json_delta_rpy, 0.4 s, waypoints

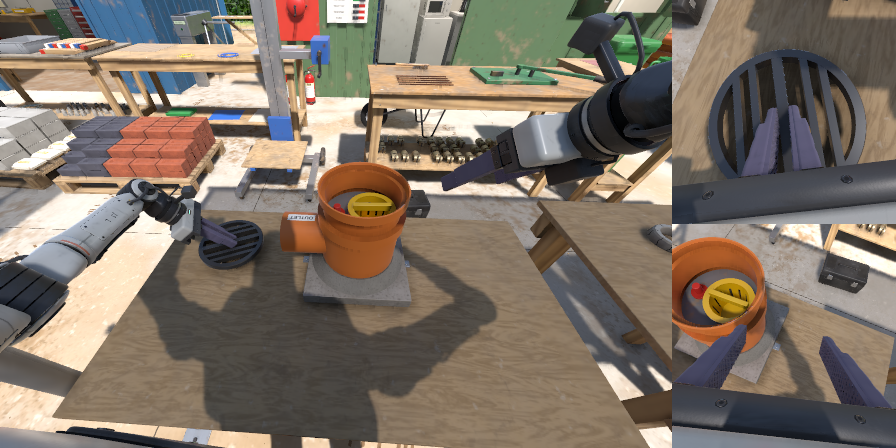R 523 -175 373, 58 23 -78, 35 -94 -1, 93. L 588 400 44, 27 -47 -84, -87 -48 0, 13. Base. Camera 150 12 611, 70 10 -71, 14 -99 0

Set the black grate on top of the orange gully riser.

{"right": {"position": {"x": -66.1, "y": -57.6, "z": 0.1}, "rotation": {"roll": -0.4, "pitch": -0.6, "yaw": 0.0}, "grip": 1.00}, "left": {"position": {"x": 0.4, "y": 0.1, "z": 24.9}, "rotation": {"roll": -0.1, "pitch": -0.1, "yaw": 0.0}, "grip": 0.00}, "base": {"forward": -0.1, "left": 0.0, "turn_left": 0.0}}
